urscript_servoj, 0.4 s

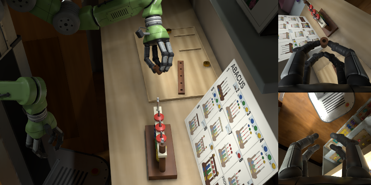R joints -8 -68 34 128 142 115 87, 168 -185 43, 0 0 -100, 46 89 0, 30, tips 18 -23 146, 18 23 147, -18 23 147, -18 -23 147. L joints 18 -41 82 68 84 -120 7, 471 144 184, 32 -62 -72, -80 24 -56, 14, tips 18 13 146, 18 -17 146, -18 -8 146, -18 3 146. Torso joints 707. Base. Camera 721 -855 982, -24 71 -66, 96 29 -4
servoj([-0.1433, -1.1795, 0.5891, 2.2292, 2.4749, 2.0072, 1.5222]) # right
rq_move(195) # right
set_thumb([0.018, -0.023, 0.146]) # right
set_index([0.018, 0.023, 0.147]) # right
set_middle([-0.018, 0.023, 0.147]) # right
set_ring([-0.018, -0.023, 0.147]) # right
servoj([0.3145, -0.7228, 1.4270, 1.1910, 1.4709, -2.0877, 0.1204]) # left
rq_move(227) # left
set_thumb([0.018, 0.013, 0.146]) # left
set_index([0.018, -0.017, 0.146]) # left
set_middle([-0.018, -0.008, 0.146]) # left
set_ring([-0.018, 0.003, 0.146]) # left
set_torso([0.707])
set_base([0.000, 0.000, 0.0000])

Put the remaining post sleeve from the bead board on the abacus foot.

servoj([-0.1426, -1.1782, 0.5874, 2.2288, 2.4759, 2.0061, 1.5221]) # right
rq_move(194) # right
set_thumb([0.018, -0.023, 0.147]) # right
servoj([0.1166, -0.6650, 1.4455, 1.1362, 1.4062, -2.0301, 0.8140]) # left
rq_move(255) # left
set_thumb([0.018, 0.005, 0.143]) # left
set_index([0.018, -0.005, 0.142]) # left
set_middle([-0.018, 0.005, 0.141]) # left
set_ring([-0.018, -0.010, 0.140]) # left
